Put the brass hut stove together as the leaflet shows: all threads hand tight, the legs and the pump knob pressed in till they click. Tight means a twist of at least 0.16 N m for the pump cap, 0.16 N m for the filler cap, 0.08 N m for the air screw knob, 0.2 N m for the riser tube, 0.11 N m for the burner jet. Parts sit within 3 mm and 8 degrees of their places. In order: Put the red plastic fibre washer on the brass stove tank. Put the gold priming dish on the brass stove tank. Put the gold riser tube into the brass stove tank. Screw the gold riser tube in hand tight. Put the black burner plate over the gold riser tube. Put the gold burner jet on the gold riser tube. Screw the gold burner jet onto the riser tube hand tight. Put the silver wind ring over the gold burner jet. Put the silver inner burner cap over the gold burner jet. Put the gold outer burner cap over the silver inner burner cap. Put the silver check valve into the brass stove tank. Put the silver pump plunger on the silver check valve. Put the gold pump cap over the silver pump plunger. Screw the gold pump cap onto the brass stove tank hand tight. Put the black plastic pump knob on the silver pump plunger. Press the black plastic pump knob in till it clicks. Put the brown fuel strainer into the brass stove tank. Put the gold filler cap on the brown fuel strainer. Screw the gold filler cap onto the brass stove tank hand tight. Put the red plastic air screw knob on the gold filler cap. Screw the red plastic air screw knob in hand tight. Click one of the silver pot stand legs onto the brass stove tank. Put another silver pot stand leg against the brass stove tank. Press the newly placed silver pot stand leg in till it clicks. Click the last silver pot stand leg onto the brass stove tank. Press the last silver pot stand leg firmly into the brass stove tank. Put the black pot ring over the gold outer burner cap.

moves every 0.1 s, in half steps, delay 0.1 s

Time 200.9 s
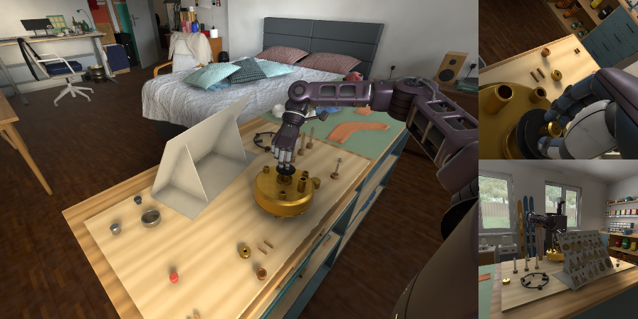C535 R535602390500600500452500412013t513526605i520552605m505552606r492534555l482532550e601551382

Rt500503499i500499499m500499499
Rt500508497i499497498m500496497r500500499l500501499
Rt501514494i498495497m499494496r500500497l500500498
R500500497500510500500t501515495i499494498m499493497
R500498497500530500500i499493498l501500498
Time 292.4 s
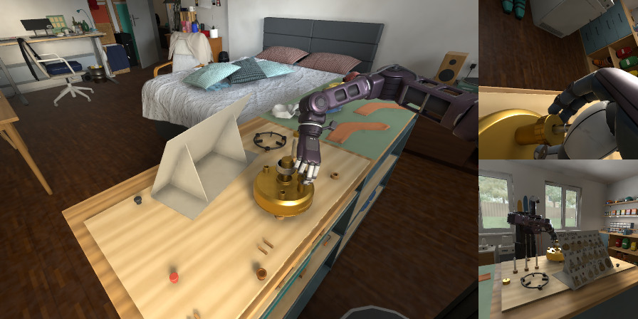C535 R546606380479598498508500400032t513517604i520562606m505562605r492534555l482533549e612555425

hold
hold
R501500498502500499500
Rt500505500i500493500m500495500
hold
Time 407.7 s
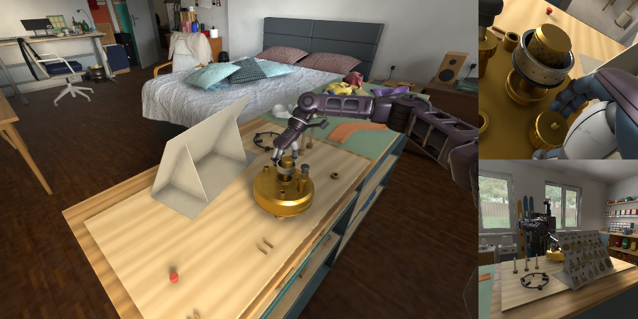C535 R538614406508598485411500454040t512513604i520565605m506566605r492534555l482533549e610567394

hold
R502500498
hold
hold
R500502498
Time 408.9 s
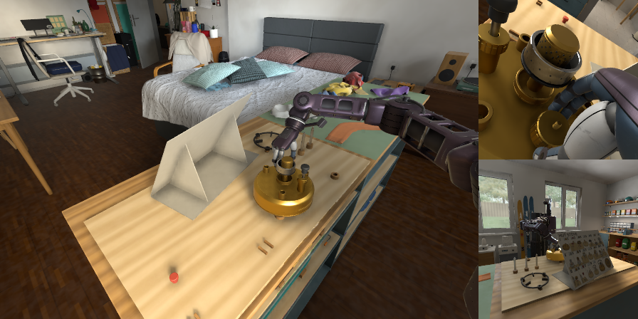C535 R538614405510598486418500442033t512516604i520562605m506562605r492534555l482533550e608568394

Rt500502500i499499500m500498500
Rt501508498i499496499m499496498r500500498l500500499
Rt501513497i499493499m499494497l500500498
Rt501510498i500495499m500495498r500500497
R500498498500514500500t501510498i500494499m500494498l501500498
R500498498500538500500m500494499r500500498l501500498
R502500498502568500500t501511498r500500498
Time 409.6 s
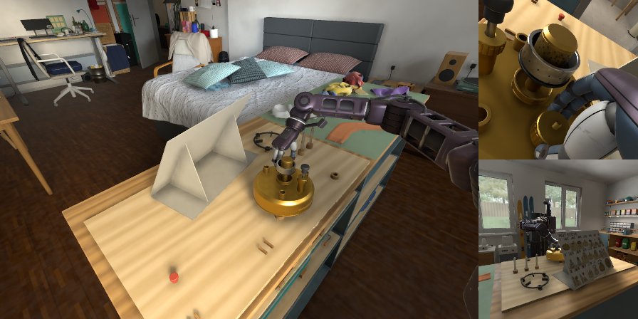C535 R538614405509598485414500448030t512518604i520561605m505561605r492534552l483533548e609567394

R504500500502594500500r500500498l500500498
R504500498500600500500t501512497m500494498r500500498l500500498
R504500498498592502500t501514497i499494499m500493498r500500498
R502500498500582502500t502515497i498493499m500492498r500500498l500500498e535478491
R502500496500580500500t502514497r500501498
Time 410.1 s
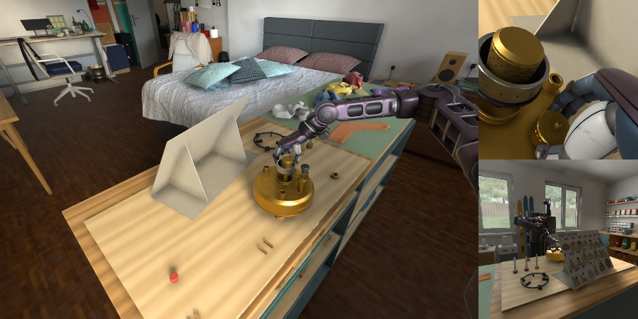C535 R538614405497599483402501519030t512518604i521561605m506561605r492534550l482533545e625558392

R502500496500580500500l500501499
R502500498500582500500l500501499
R500500498500584500500
R500500498500580502500r500501499l500501499
R500498498502552502500
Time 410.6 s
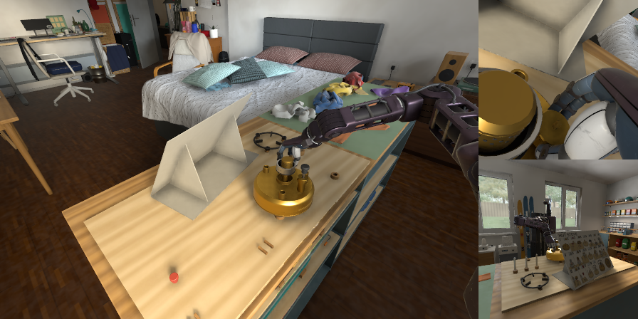C535 R539614405486599490446500584029t512518604i520561605m506560605r492535548l482534543e626558392

R498498498500520500500
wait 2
Rt501508499i500496500m500496499
Rt500501500i500499500m500499500
R500500498t500498500i500502500m500502500
R500500498t500497500i500504500m500504500
Rt500496500i500505500m500505500
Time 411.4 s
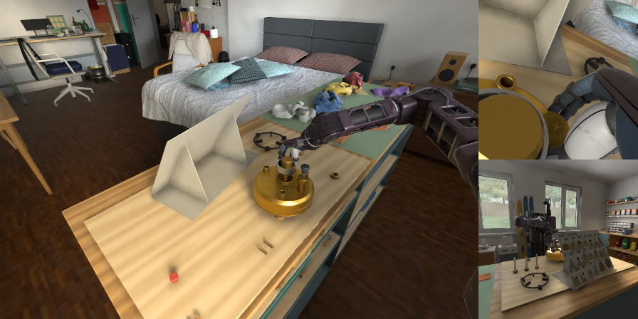C535 R539614405484598493460500592031t512516605i520561606m506561606r492536547l482535542e622560393

Rt500497500
Rr500500502l500499503
Rt501500500r500499503
R500500498500490500500r500498504l500498505
R500500498500468500500r500499504l500499502
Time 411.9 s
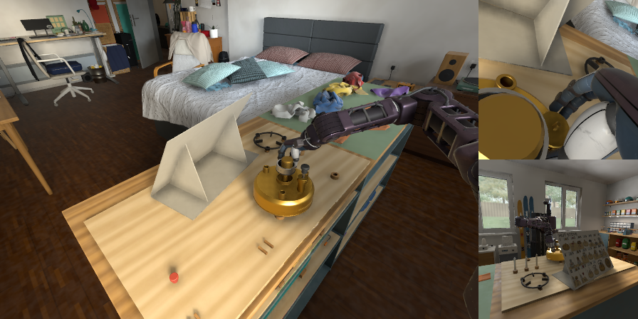C535 R539614405484598493460500592040t512513605i520566606m506566606r492535549l482534545e622560393

R500500500500446500500r500500503l500500501
R500498500500428498500r500500503l501500501
R498500498500418498500
R496498500500416500500
R496498502500418502500r500500502l500500501
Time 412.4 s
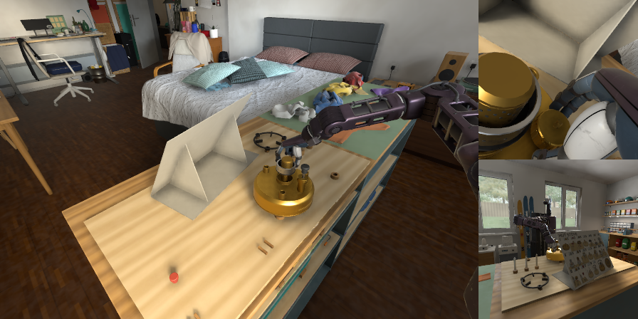C535 R539614405491599486420501560040t513513605i520566606m506566606r492534554l482533548e627556392

R496498500500418502500l500500501
R496498498500410502500l500500502
R496498496500402500500
R496498496500404500500
R496500496500412500500e424536507
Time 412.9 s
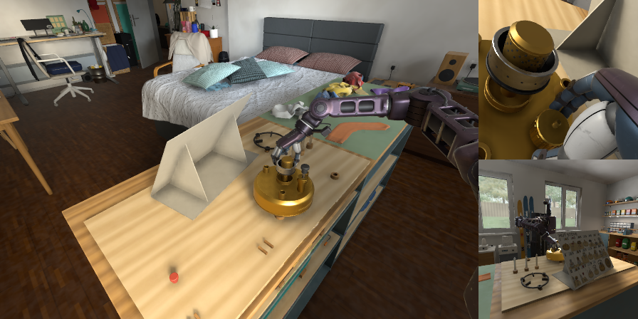C535 R539614406502599483400501493040t513513605i520566606m506566606r492534556l482533549e620562393

R498500494500438500500
R500498496500472500500
R502498496
R502498498
Rt500501500i500498500m500498500
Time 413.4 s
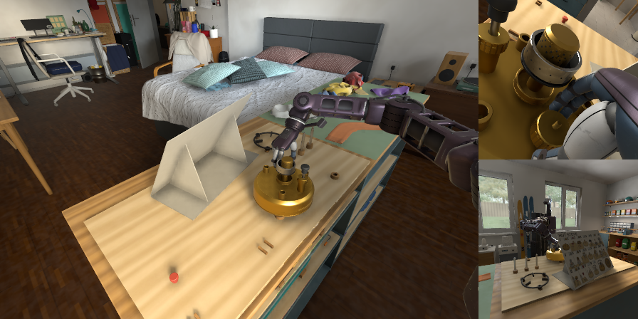C535 R538614405510598486418500443040t513513605i520566606m506566606r492534556l482533550e609567394

Rt500505500i500494500m500494500
hold
Rt500505500i500494500m500494500
Rt500504500i500499500m500499500
R502498498500498500500t500504499i500497499m499497499r500500499
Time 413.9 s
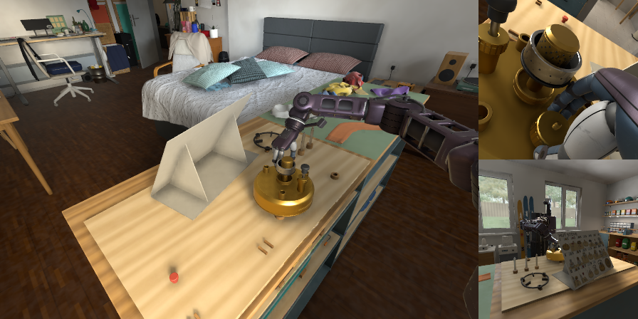C535 R538614405510598486418500443031t513517605i520561606m506561606r492534556l482533550e608567394

Rt501510498i499494499m499494498r500500498l500500498
Rt501515497i499490498m500491497r500500497
Rt501514497
R500498498500516500500t501515497i499490498m500491497r500500498l501500498
R502498498500538500500r500500498
R504500500502568500500r500500498l501500498
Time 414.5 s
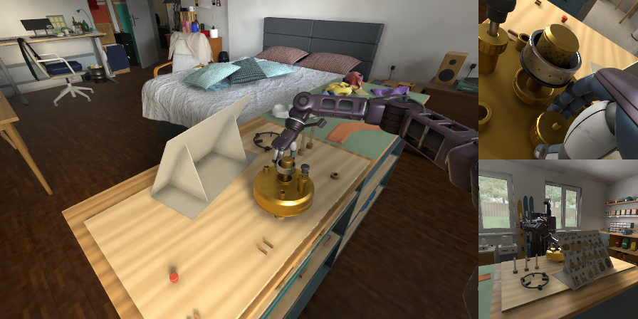C535 R538614405510598485416500445029t512518605i520560606m506560605r492534553l482533548e609567394

R504500500502596500500t502515496r500500498l500500498
R504500500500602500500
R504498498500592502500r499500498l500500498
R504500498500582502500
R504500498500580500500
